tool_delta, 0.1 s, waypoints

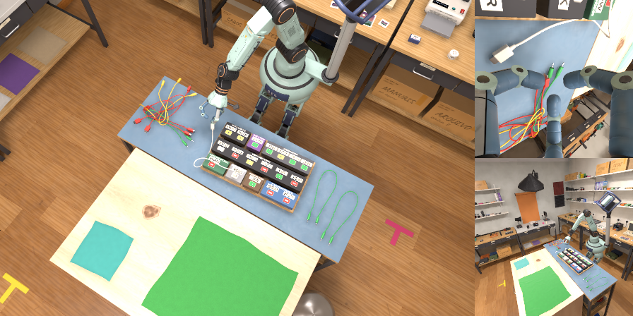R -97 1511 813, -33 78 -53, -65 -59 -47, 25, tips 0 -20 132, 18 10 133, -18 10 132. Base. Camera 1626, 2 92 38, 100 -2 0

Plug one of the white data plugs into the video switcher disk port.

R473456503505523537499i500500500m499500500 B500500500
